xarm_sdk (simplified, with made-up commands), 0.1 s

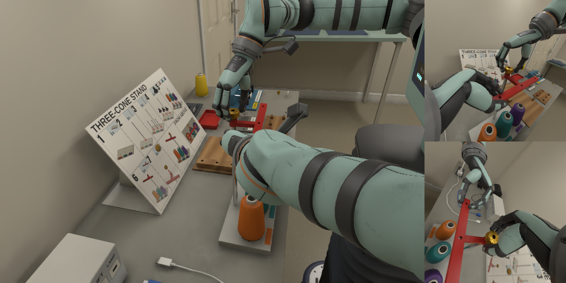R 456 107 304, 0 0 -100, 53 85 0, 31, tips 13 18 104, 20 61 106, 6 61 105. L 402 188 282, -21 -79 -57, -97 25 0, 11, tips 13 -24 105, 20 -48 105, 5 -49 105. Base. Camera 325 627 587, 28 -78 -55, -95 -29 -7
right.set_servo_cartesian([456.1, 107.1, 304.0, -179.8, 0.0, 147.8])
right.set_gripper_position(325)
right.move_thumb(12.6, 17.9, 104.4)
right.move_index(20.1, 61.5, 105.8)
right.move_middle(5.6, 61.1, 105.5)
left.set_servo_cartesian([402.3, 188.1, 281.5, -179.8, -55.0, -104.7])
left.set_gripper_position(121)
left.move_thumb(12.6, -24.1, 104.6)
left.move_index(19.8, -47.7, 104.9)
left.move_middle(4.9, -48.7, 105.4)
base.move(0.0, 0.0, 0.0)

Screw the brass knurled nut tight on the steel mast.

right.set_servo_cartesian([457.3, 107.6, 302.9, -179.7, -0.4, 172.3])
right.set_gripper_position(326)
right.move_thumb(12.8, 18.3, 104.5)
right.move_index(20.1, 60.8, 105.8)
right.move_middle(5.7, 60.8, 105.4)
left.set_servo_cartesian([402.2, 188.0, 281.4, -179.9, -55.0, -104.7])
left.set_gripper_position(0)
left.move_thumb(14.0, -32.7, 102.6)
left.move_index(19.1, -44.8, 104.0)
left.move_middle(4.7, -44.3, 103.2)
base.move(0.0, 0.1, 0.0)
